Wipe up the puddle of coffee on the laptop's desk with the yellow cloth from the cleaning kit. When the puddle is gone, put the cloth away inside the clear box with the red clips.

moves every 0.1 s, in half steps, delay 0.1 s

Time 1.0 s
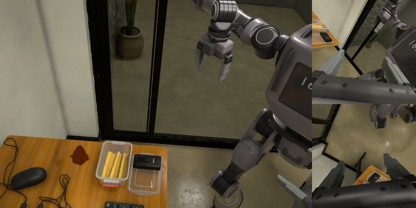C543 R552633445501600501568500427094e551596514 L590630350452520586577462552094e679656309

hold
R496504498500506502500
R490508492500514504500
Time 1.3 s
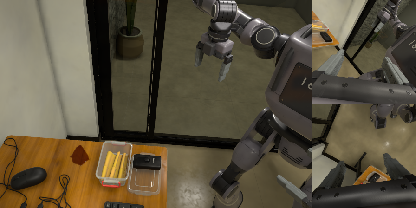C543 R552633445500600501568500427094e551596514 L590630350452520586577462552094e679656309

R481518485500528506500
R469526477498544508496
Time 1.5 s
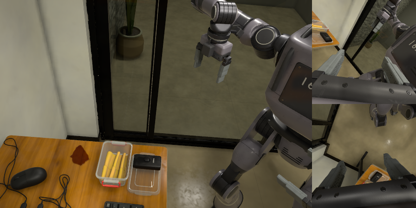C543 R550635443499600501563501422094e549597513 L590630350452520586577462552094e679656309

R461532469496558512500
R455538462495568516500e446584450
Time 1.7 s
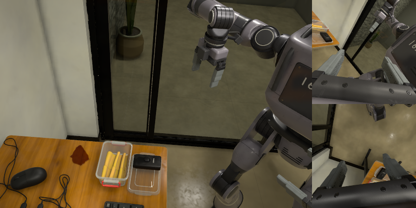C543 R547638441495600500547503412090e546601511 L590630350452520586577462552094e679656309

R451540460493572516500e460562450
R449538460489574516496e473542459
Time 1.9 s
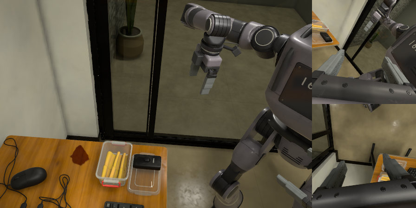C543 R542642436490599501522503402090e540610505 L590630350452520586577462552094e679656309

R449538460487574514500e481524471
R449538460485574513500
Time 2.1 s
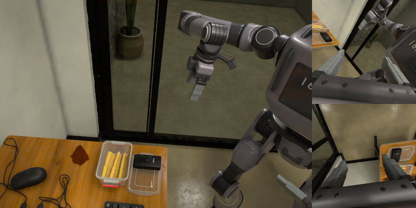C543 R536647432484599500495500400086e537615500 L590630350452520586577462552094e679656309

R448534458483576515500e481520467
R449534460481574513496e485520469
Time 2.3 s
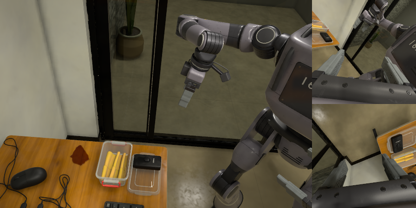C543 R531651428480598500467494406086e535618497 L590630350452520586577463552094e679655309

R449530460479574513500
R451530462480572511500
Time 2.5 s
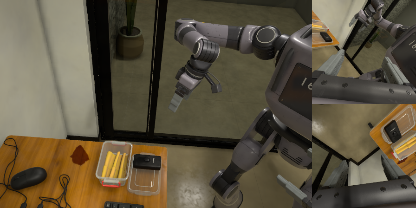C543 R525654423475597500443485419082e533620493 L590630350452520586577462552094e679656309

R449530460478574511500
R449528460476572509496e489516470
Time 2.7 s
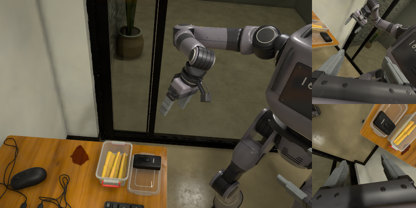C543 R520658419471596501424477439082e532624489 L590630350452520586577462552094e679656309

R451526460474572509500e491514472
R451522460472570509500
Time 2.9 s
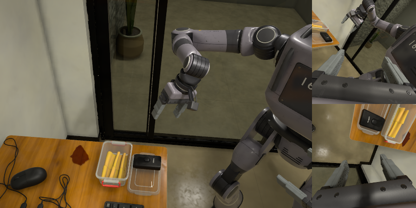C543 R514661415468595500411470465078e531626485 L590631350452520586577462552094e679656309

R451522460472570509500
R451522460472570507495
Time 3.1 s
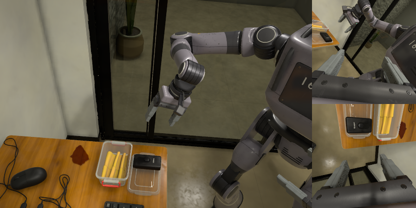C543 R509663410465594500407465493078e530628481 L590630350452520586577463552094e679655309

R451520460470570507500
R451518460470570507500
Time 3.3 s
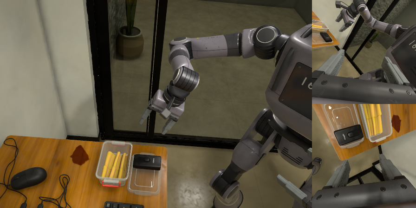C543 R504666406462593500409463521073e530632477 L590630350452520586577462552094e679656309

R451516460470568505500
R451516460468568505496e496510458
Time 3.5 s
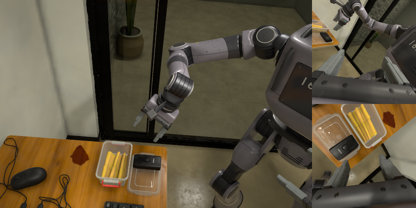C543 R499668402460592500419465548073e529635472 L590630350452520586577462552094e679656309

R453514460468568505500e495504460
R451510462468568503500
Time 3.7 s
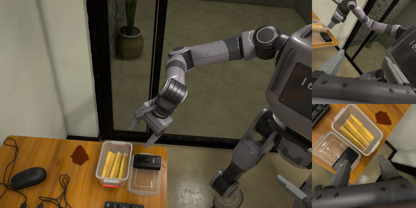C543 R493670397459591500435471570069e529636467 L590631350452520586577462552094e679656309

R455508462468566503500e500504456
R459508464470560503497e497498460
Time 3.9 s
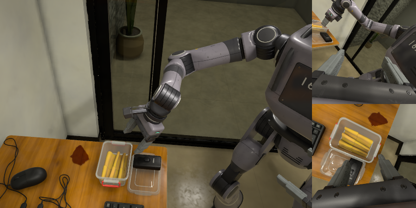C543 R488671393458591500456480587069e529637462 L590630350452520586577462552094e679656309

R463506469474552501500
R469504475478544501500
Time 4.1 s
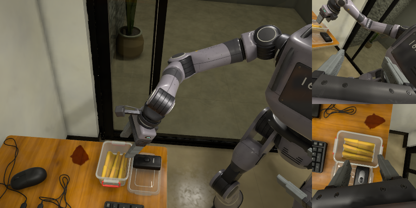C543 R484672389457590500476489596066e529637457 L590631350452520586577462552094e679656309

R477502481484534501500
R486502487490520502500
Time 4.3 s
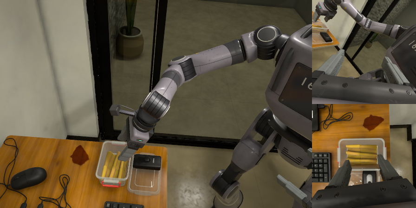C543 R481673387457590500492496600066e529638453 L590630350452520586577462552094e679656309

R492500494494510500500
hold
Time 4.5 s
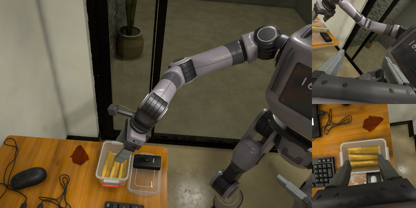C543 R480673386457590500498499600066e529638451 L590630350452520586577462552094e679656309

hold
hold
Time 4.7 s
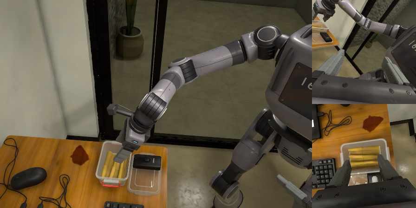C543 R480673385457590500499500600066e529638451 L590630350452520586577462552094e679656309

R500508500
R498518500
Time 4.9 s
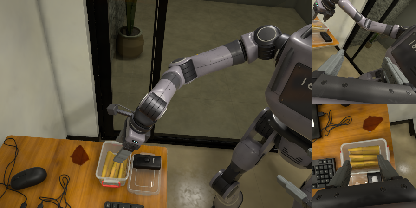C543 R480673385457590500499500600066e529638451 L590630350452520586577462552094e679656309

R494534500
R490548498500498498500
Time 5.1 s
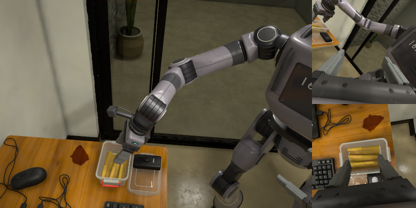C543 R479675385457590500499500600066e530638451 L590630350452520586577462552094e679656309

R490558498
R488566498500498498500
